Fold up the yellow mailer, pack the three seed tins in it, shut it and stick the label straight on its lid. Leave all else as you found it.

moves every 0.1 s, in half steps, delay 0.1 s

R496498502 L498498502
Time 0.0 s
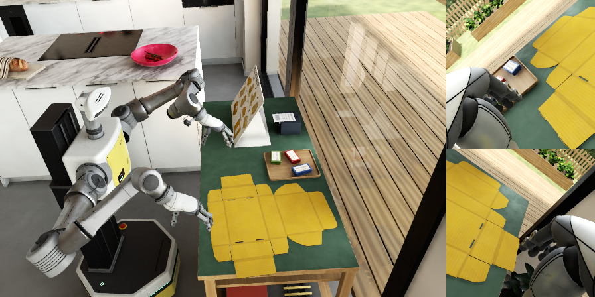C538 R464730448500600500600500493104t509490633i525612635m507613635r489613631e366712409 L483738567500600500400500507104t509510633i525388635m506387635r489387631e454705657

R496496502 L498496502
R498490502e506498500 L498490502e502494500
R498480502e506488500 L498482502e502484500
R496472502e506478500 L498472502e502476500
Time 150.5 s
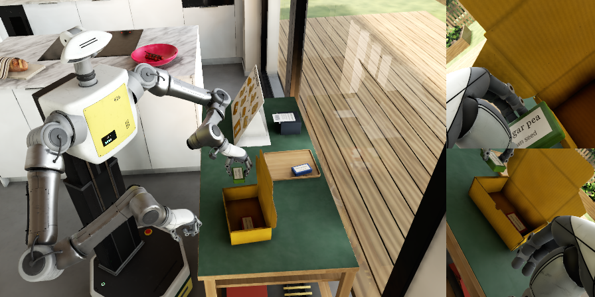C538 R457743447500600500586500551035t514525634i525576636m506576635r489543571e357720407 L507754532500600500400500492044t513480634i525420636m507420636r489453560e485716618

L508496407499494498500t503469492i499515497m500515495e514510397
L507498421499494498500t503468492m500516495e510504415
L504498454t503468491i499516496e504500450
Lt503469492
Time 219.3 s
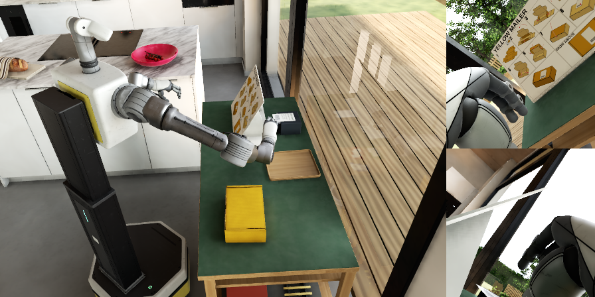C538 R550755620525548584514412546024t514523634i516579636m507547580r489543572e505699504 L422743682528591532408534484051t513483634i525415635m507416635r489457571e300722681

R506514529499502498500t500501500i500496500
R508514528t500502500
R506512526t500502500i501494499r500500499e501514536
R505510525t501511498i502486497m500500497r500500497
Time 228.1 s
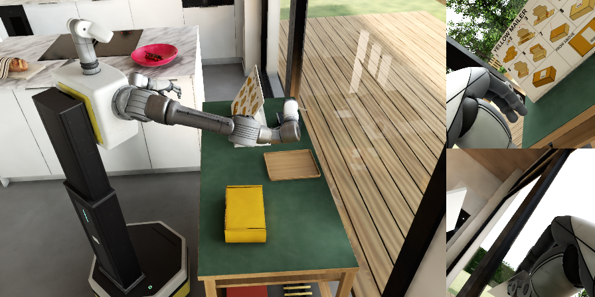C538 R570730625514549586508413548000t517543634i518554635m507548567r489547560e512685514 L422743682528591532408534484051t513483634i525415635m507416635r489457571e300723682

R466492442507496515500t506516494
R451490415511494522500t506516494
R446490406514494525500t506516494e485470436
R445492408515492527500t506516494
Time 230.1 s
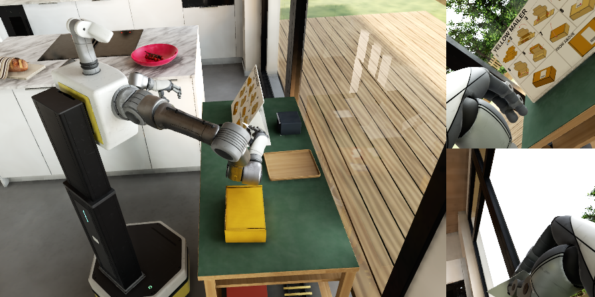C538 R521724573473503596568430521000t517543634i518554635m507548567r489547560e499670479 L422743682528591532408534484051t513483634i525415635m507416635r489457571e300722682

Rt506516494 B498497494
Rt506516494 B496492483
Rt506516494 B493487472
Rt506516494 B489482461
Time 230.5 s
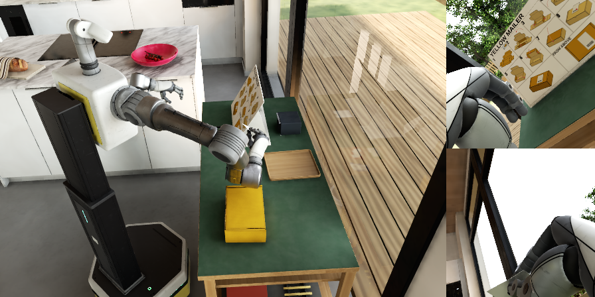C538 R522724566476503597568429519000t517543634i518554635m507548567r489547560e498670474 L427743678529591530407535487051t513483634i525415635m507416635r489457571e304722681

Rt506516494 B485477450
Rt506516494 B483473440
Rt506516494 B481470433
Rt506516494 B479467428
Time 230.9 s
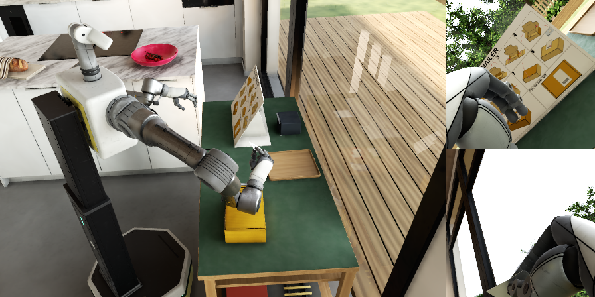C538 R525724528491503600570429508000t517543634i518554635m507548567r489547560e488670445 L449743654534591526406535501051t513483634i525415635m507416635r489457571e325722678

Rt506516494 B478465424
Rt506516494 B478465421
Rt506516494 B477465421
Rt506516494 B478466424
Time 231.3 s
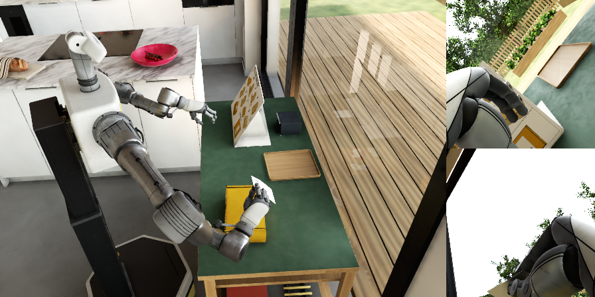C538 R520724474514503599570430492000t517543634i518554635m507548567r489547560e464670403 L474743614538591517409534523051t513483634i525415635m507416635r489457571e358722666

Rt506516494 B479467428
Rt506516494 B481470433
Rt506516494 B483473441
Rt506516494 B486477450
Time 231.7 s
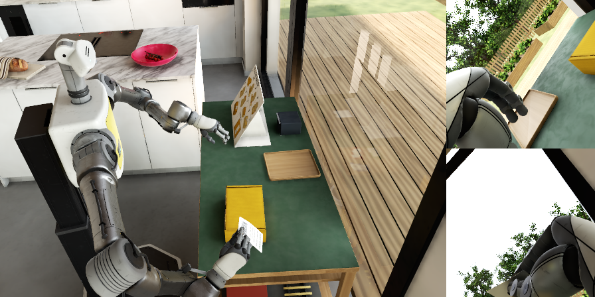C538 R505724432532503595568429479000t517543634i518554635m507548567r489547560e433670368 L486743578541591510415534539051t513483634i525415635m507416635r489457571e386722648

Rt506516494 B489482460
Rt506516494 B492487471
Rt506516494 B495492483
Rt506517494
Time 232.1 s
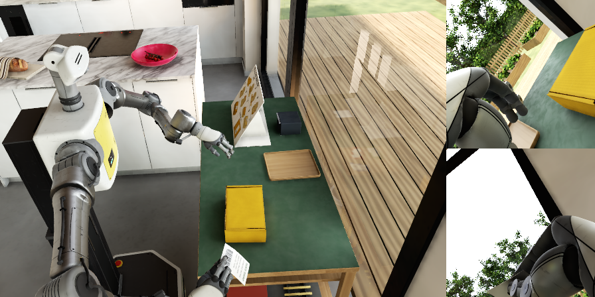C538 R491724405545503589564429470000t517543634i518554635m507548567r489547560e412670351 L491743552542591505421534550051t513483634i525415635m507416635r489457571e400722635

Rt506517494
Rt506516494
Rt506516493
Rt506516493
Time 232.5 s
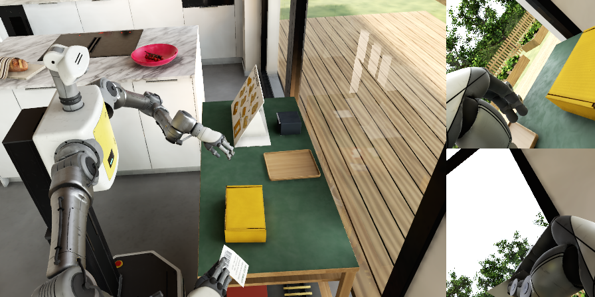C538 R490724405545503589564429470000t517543634i518554635m507548567r489547560e410670350 L491743552542591504421534550051t513483634i525415635m507416635r489457571e401722634

Rt506516493
Rt506516494
Rt506516494
Rt506516494
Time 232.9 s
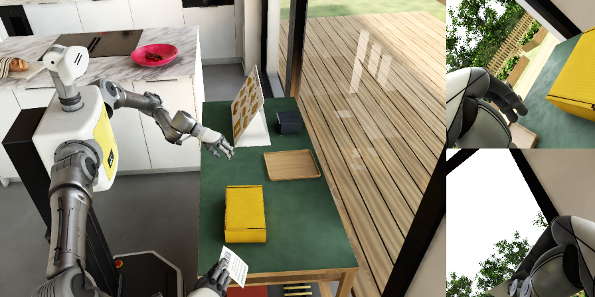C538 R490724404545503589564429470000t517543634i518554635m507548567r489547560e410670350 L491743551542591504421534550051t513483634i525415635m507416635r489457571e401722634

Rt506516494
R502500516500498500500t506516494 L505500495502506502500t500497500i500503500m500503500
R511508556500496502500t506516494 L519502480503520506500t501494500i500506500m500506500
R521516589502494502500t506516494 L534506468505530511500t501491500i500509500m500509500
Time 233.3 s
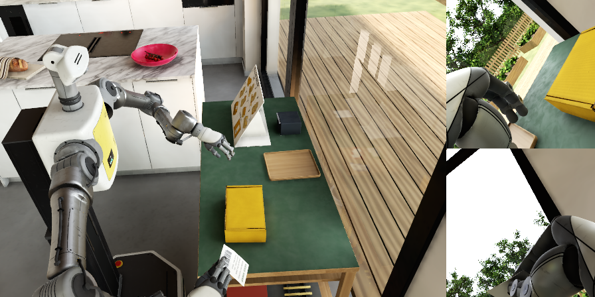C538 R491724407544503590565430471000t517543634i518554635m507548567r489547560e410671350 L492743550541591504422533554048t513481634i525417635m507417635r489457571e402722634

R526518604502492502500t506516494 L541508463506534513500t502490500i500510500m500510500
R524518604502490504500t506516494 L539508460506536515500t500496500i500504500m500501500
R522516603502490504500t506516494e540546521 L537506460504538515500t501489497i500506498m500506498r500500499
R522516601500492502500t506516494e545548526 L537504460504536515500t500501500i500502500m500503500r500500501
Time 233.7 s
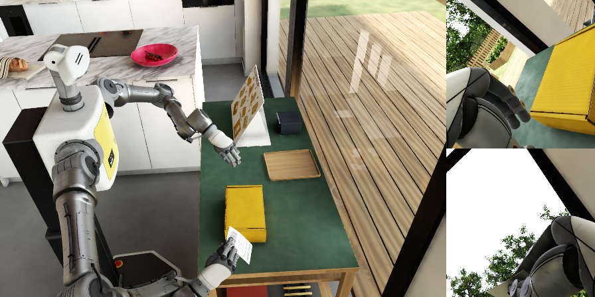C538 R496728426539502592568431473000t517543634i518554635m507548567r489547560e416681353 L499746543534594500433524571029t515472634i525427635m507426635r489457571e417711634

R522516603500492502500t506516494 L537504460506536515500t500499501i500503501m500504501r500500501
R524518604500492504500t506516494 L537506460506536513500m500502501
R524518602500492504500t506516494 L539506460505536513500t500499500i500501500m500501500
R524518602500492504500t506516494e549552544 L539506460504536515500t501485496i499508498m500508497r500500498
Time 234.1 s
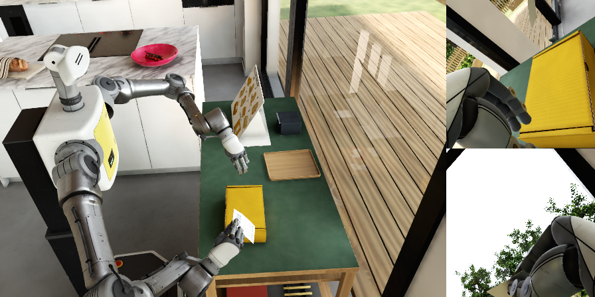C538 R501732448533502594570433477000t517543634i518554635m507548567r489547560e425692359 L507748534524597497453514587024t515470634i525430636m507430635r489457572e434697630

R522518601502492504500t506516494e551550548 L539504460506536515500t500499500i500501500m500501500r500500499
R522518601502492504500t506516494e550548552 L539504458506536513500i501498500m500498501
R522518599500492504500t506516494 L539504458506534513500t499506502r500500501
R521516593500492502500t506516494 L537504458506534513500
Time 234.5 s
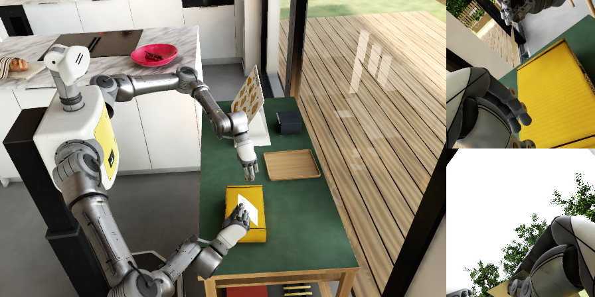C538 R507737472526501596574435481000t517543634i518554635m507548567r489547560e436703369 L517750524511599497480505598019t516467634i526432635m507432635r489457571e451683618

R518514581500494502500t506516494 L537504458506536513500
R513508560498496502500t506516494 L529504463505530513500
R504502531t506516494 L513500479503516506500
R499500508t506516494 L500498496
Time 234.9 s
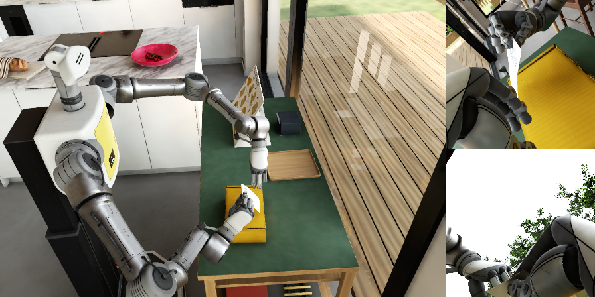C538 R510740488522501598575436484000t517543634i518554635m507548567r489547560e443712379 L524752516501600499502501600021t515468634i526430635m507431635r489457571e462682599

Rt506516494
Rt506516494 L496498503500500500500
Rt506516494
Rt506516494
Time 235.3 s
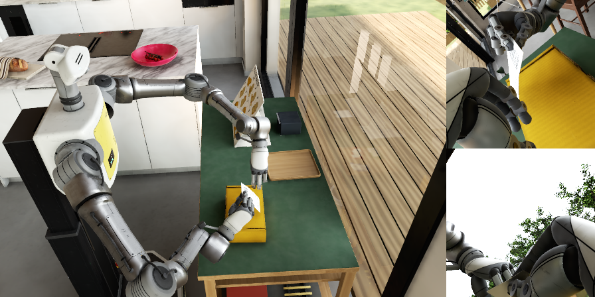C538 R510740488522502598575436484000t517543634i518554635m507548567r489547560e443712380 L524752516502600500503500600021t515468634i526430635m507431635r489457571e463682597

Rt506516494
Rt506516494
Rt506516494
R498498500t506516494
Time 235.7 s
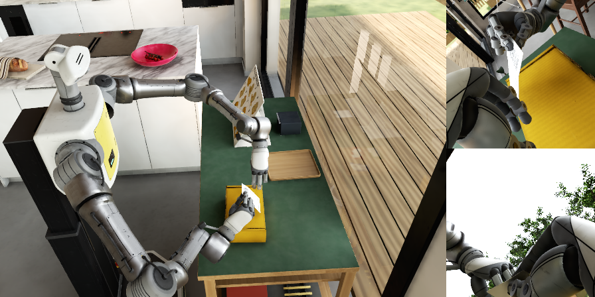C538 R510740488522502597575436484000t517543634i518554635m507548567r489547560e443712380 L524752516501600500503500600021t515468634i526430635m507431635r489457571e463682597

Rt506516494
Rt506516494
Rt506516494
R498500504t506516494
R498508504500500504500t506516494
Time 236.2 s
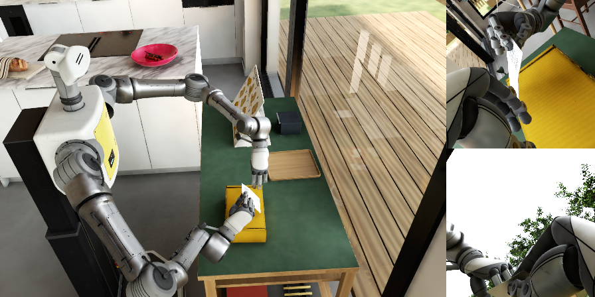C538 R511740487522502597575436484000t517543634i518554635m507548567r489547560e443712380 L524752516501600500503500600021t515468634i526430635m507431635r489457571e463682597

R497518506497502506500t506516494e507502507
R498524504496502503500t506516494
R498526504t506516494
R492522503499500508500t506516494
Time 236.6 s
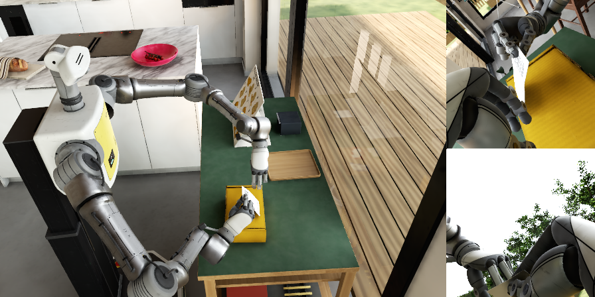C538 R511745488523504597577438485000t517543634i518554635m507548567r489547560e444713381 L524752516502600500503500600021t515468634i526430635m507431635r489457571e463683597

R484516502500500518500t506516494
R478516501499500522500t506517494
R478520501499500522500t506517494
R482524502499500522500t506516494
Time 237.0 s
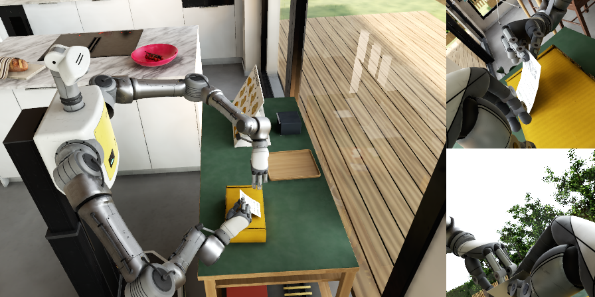C538 R507749488522507597584448484000t517543634i518554635m507548567r489547560e442713380 L524752516502600500503500600021t515468634i526430635m507431635r489457571e463683597

R486526502502500520500t506516494
R488526503500500518500t506516493
R490526501500500514500t506516494
R492518501499500510500t506516494
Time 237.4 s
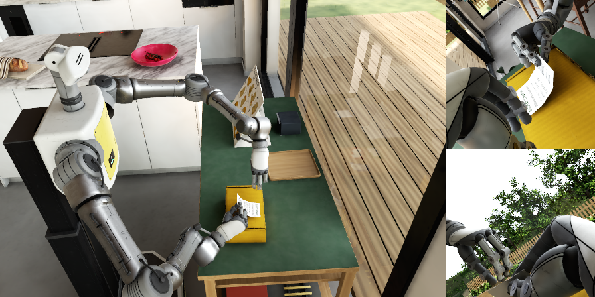C538 R505755488521510597591461484000t517543634i518554635m507548567r489547560e440714379 L524752516501600500503500600021t515468634i526430635m507431635r489457571e463683597

Rt506516494
Rt506516494
Rt506516494
Rt506516494
Rt506516494
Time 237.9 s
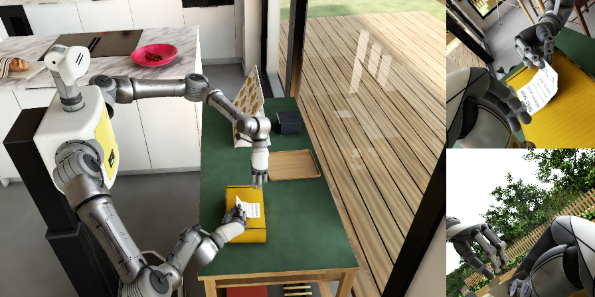C538 R504757488521511597592464484000t517543634i518554635m507548567r489547560e440715379 L524752516501600500503500600021t515468634i526430635m507431635r489457571e463683597

Rt506516494 L496498500
Rt506516494 L495506471
Rt506516494 L492516437
Rt506516494 L490522418
Rt506516494 L490522418
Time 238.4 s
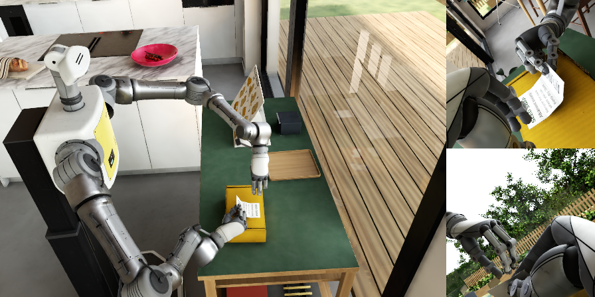C538 R504757488521511597592464484000t517543634i518554635m507548567r489547560e440714379 L523754507501600500503500600021t515468634i526430635m507431635r489457571e464684592

Rt506516494 L491528439e511514445
Rt506516494 L492532463
Rt506516494 L496532485
Rt506516494 L496530498
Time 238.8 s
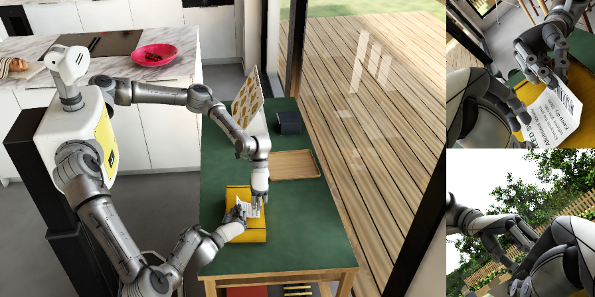C538 R504757488521511597592464484000t517543634i518554635m507548567r489547560e440714379 L522761495501600500503500600021t515468634i526430635m507431635r489457571e466687582

Rt506516494 L492520503
Rt506516494 L482514502
Rt506516494 L475516503
Rt505514495i502488495 L473518503
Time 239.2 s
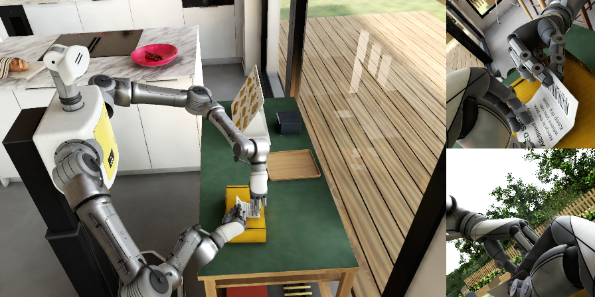C538 R504757488521511597592464484000t517543634i518554635m507548567r489547560e440714379 L522763495502600500503500600021t515468634i526431635m507431635r489457571e466689581

R500498500t502506498i501495498 L479518504
R500496500t500499500i500501500 L487518505
R502496500
R504494500t500499500i500501500 Li500500501
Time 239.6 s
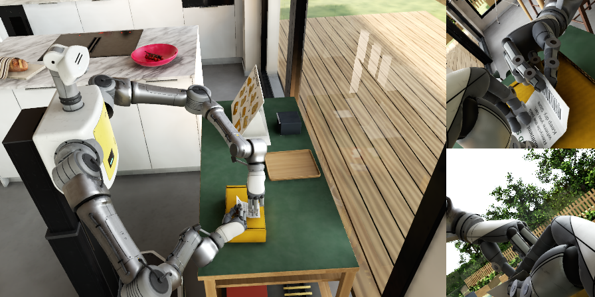C538 R504757488521511597592464484000t517542634i518555635m507548567r489547560e440714379 L519763495503600500503499600020t516467634i526431635m507431635r489457571e465690583

R504492500t500499500i500501500
R502492500t500498500i500502500 Lm500498501
R500492500t499494500i499507500m500500502r500499502 Lt500501500
R496492502t499492500i499509500m500499505r500498506
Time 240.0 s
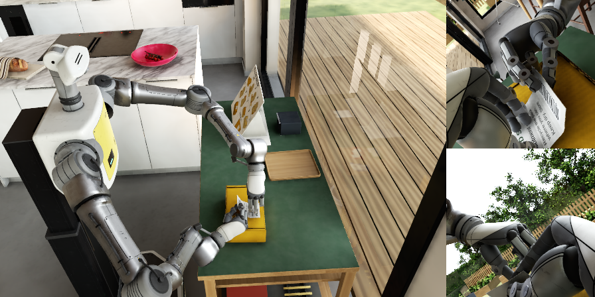C538 R505756488521511597592464484000t517540634i518556635m507548567r489547560e440714379 L519763495502600500503500600020t516468634i526431635m507431635r489457571e465690583

R494490501t499493500i499507500m500499508r500497507e506492499
R490488503t499494500m500500505r500498507 L493518505
R486482502m500500502r500499505
R482478502m500500502 Li500498501
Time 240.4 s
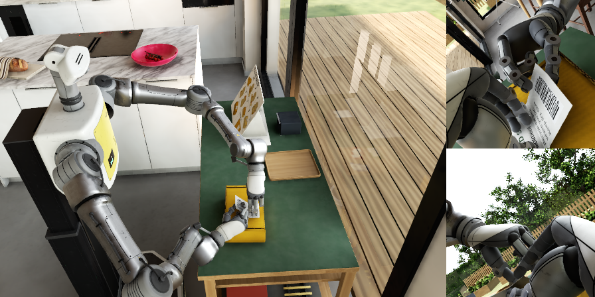C538 R505755488521511597592464484006t516534634i517565635m507548575r489544569e441712378 L519763495502600500503500600020t516468634i526432635m507431635r489457571e465690583

R479474504 L497518506t500501501
R477470503m500500502r500500501
R476472501t500501500m499500502
R480472502t501504500m499500502 Lt499502501i500498500
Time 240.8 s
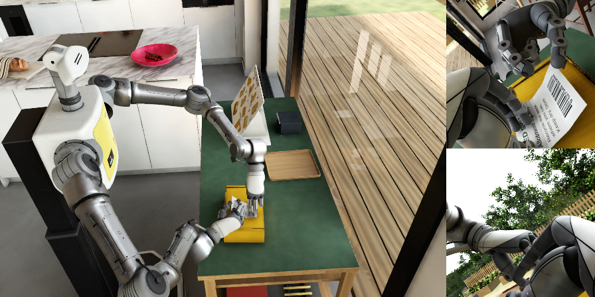C538 R500749488521511597592464484010t515530634i517565635m507547577r489543571e440710376 L519763495502600499503500600019t516467634i526432636m507431635r489457571e465690583

R480468502t501505500m500500502 Lt499503501i500497500
R477462503m500500502
R483472504
Lt499504501
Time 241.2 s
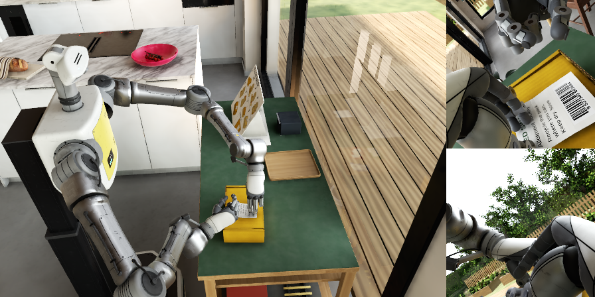C538 R496743488521511597592464484005t516535634i517565635m507547579r489543571e439706373 L519763495502600500503500600020t516466634i525431635m507430635r489457571e465690583

R500498502
Lt499505501
hold
hold
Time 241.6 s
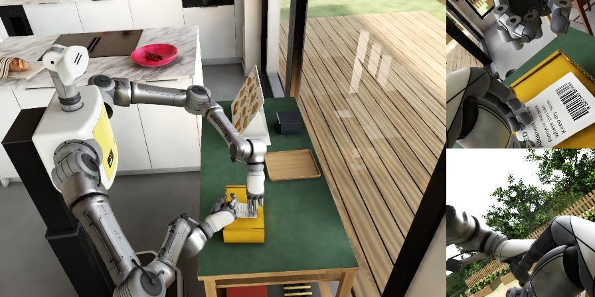C538 R495742488521511597592464484004t516535634i517565635m507547580r489543571e438706372 L519763495502600500503500600020t516467634i525431635m507430635r489457571e465690583

Lt499505501
R502502502 Lt499506501i500498501
hold
hold
hold
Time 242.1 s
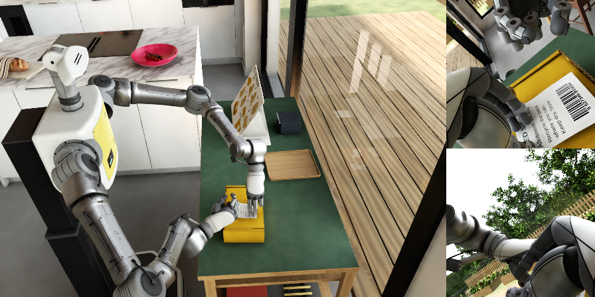C538 R496742488521511597592464484004t516535634i517565635m507547580r489543571e439706372 L519763495502600500503500600020t516467634i525431635m507431635r489457571e465690583

R486490462t499496500i499505500e483476476
R473482422t499493500i499508500e460450449 L493518507t499506502
R467480403t498490500i499511500e448442443 L463516506500502500500
R469482404t498489500i499511500e448442449 L431512504500504500500t499507502
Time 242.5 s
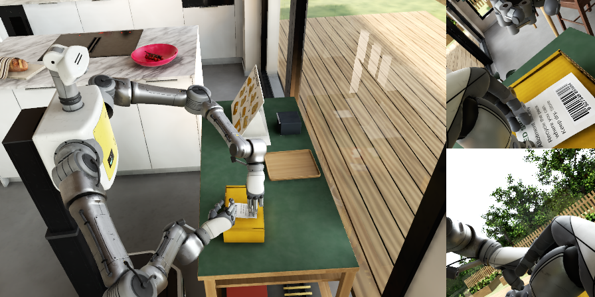C538 R492740477521511597592464484013t515530634i517571635m507547580r489543571e434701367 L518763495502600500503500600020t516467634i525431636m507431635r489457571e465690583

R471482406t498489500i500511500e451440456 L423512507
R471480406t498489500i500511500 L431514508i501500500
R471480404t498489500i500510500 L439514507t500501500i500501500m500501500
R473484410i500507500 L443514503
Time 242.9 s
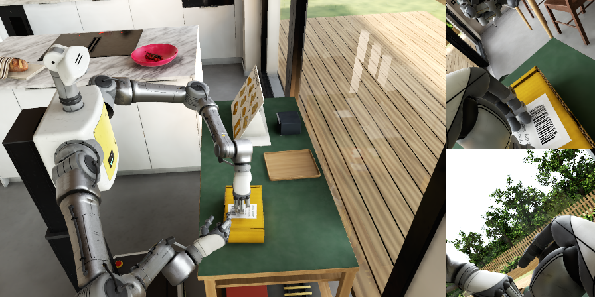C538 R486736457521511597592464484034t513516634i516586635m507547580r489543571e423687356 L505763495503600500505500600027t515473636i526429636m507430636r489457571e463689591

R483490443i500504500 L461512487t500498499i500501499m500501499e498508500
L485512474t501497499
L515510478t501493499
L538510488t502488498
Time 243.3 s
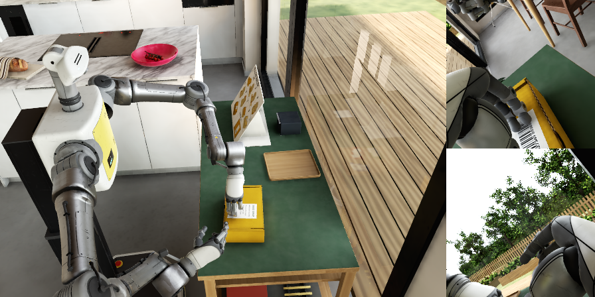C538 R483735447521511597592464484042t512510634i516591635m506547580r489543571e417679353 L499764492502600501505499600032t514479635i526431635m507431635r489457571e463689592

L551508496t502488498
L553508498t502491498
L554506501t500494499i499501500m500502500r500500499
L554506503t500490497i499504499m500505499r500500497
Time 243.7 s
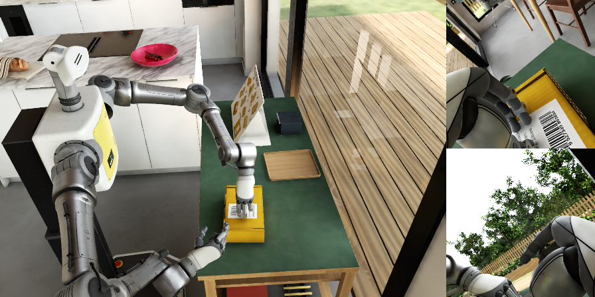C538 R484735446521511597592464484043t512510634i516591635m506547580r489543571e417679353 L508764490501600500505500600017t516466633i526432634m507432634r489457571e465690585

L556506503t501486495i499507498m500508497
L552502502t500491497i499505499m500504498r500500497
L530488502t498512504i501493503m500493503r500500503e507488475
L509468505t497516505i501488504m500490503r500500503
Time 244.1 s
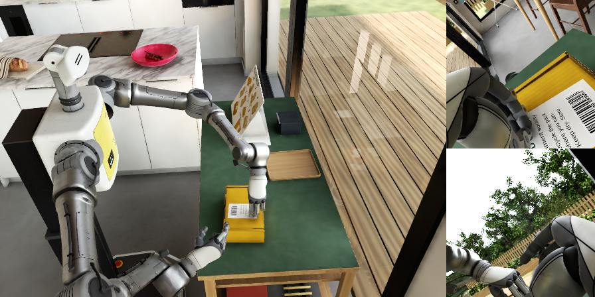C538 R484735446521511597592464484043t512510634i516591635m506547580r489543571e417679353 L521764490501600499505501600000t518453630i524439633m507438632r489457568e466691577

L494440519t497516503i501487502m500490502
L485422537t498512501i500491500m500491501
L480430562t498511500i500492499m500490500
R498498502 L474450581t498511500i500491500m500489500e485468577
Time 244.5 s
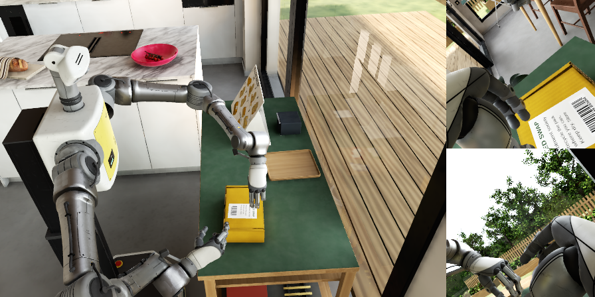C538 R484735447521511597592464484043t512510634i516591635m506547580r489543571e417679353 L520751495503600500505500600033t515474634i526423636m507424635r489457571e467684583

L471462593t498511500i500490500m500489500e478470582
L470466595t498511500i500490500m500490500
L470468595i500493500m500493500
L471466593
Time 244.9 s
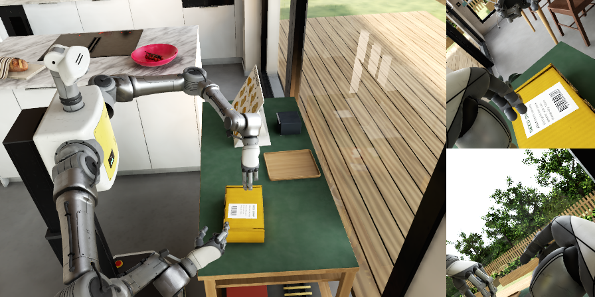C538 R484735447521511597592464484043t512510634i516591635m506547580r489543571e417679353 L515744512503600500505500600057t513486634i526412635m507412635r489457571e461677602

L471466593
L471470587e462478560
L481482558e475482537
hold
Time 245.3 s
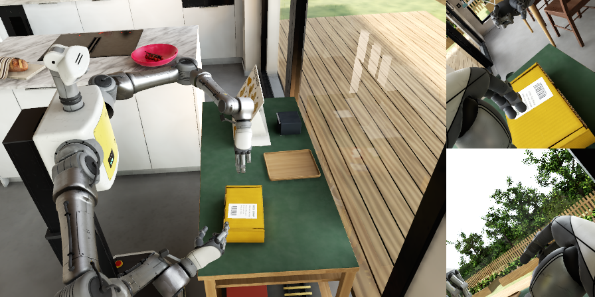C538 R484735447521511597592464484043t512510634i516591635m506547580r489543571e417679352 L509737532503600499505500600065t512489634i526409636m507409635r489457571e452673618

hold
hold
hold
L496498503
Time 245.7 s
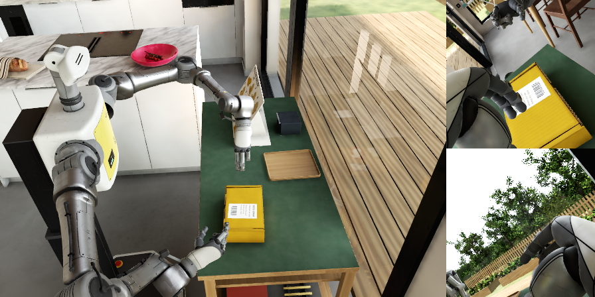C538 R484735446521511597592464484043t512510634i516591635m506547580r489543571e417679352 L509737533502600500505500600065t512490634i526409636m507409635r489457571e451672620

R496496503 L495498505
R494496503 L497500506
R496498502 L497500506
hold
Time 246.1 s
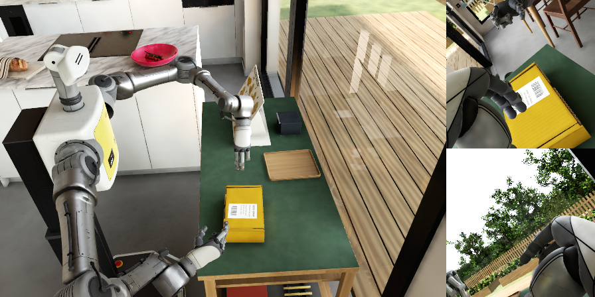C538 R483734447521511597592464484043t512510634i516591635m506547580r489543571e417679352 L509737534502600500505500600065t512490634i526409636m507409635r489457571e451672620

hold
hold
hold
hold
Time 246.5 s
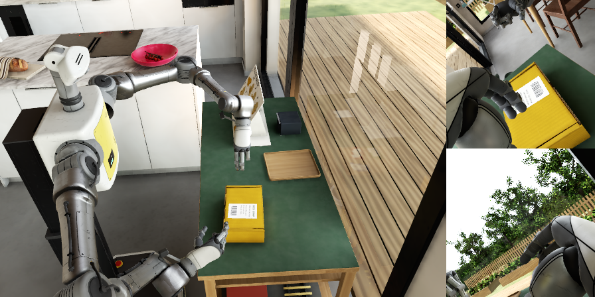C538 R484735447521511597592464484043t512510634i516591635m506547580r489543571e416679352 L509737534502600500505500600065t512490634i526409636m507409635r489457571e451672620

hold
hold
hold
hold
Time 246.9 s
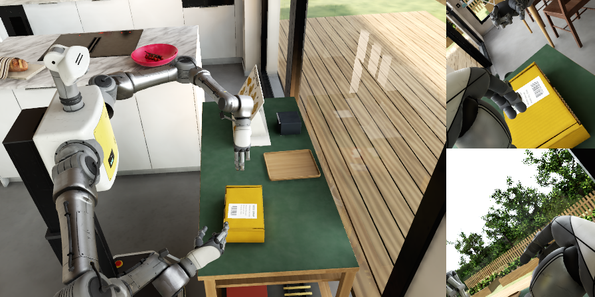C538 R484735447521511597592464484043t512510634i516591635m506547580r489543571e416679352 L509737534502600500505500600065t512490634i526409636m507409635r489457571e451672620

done
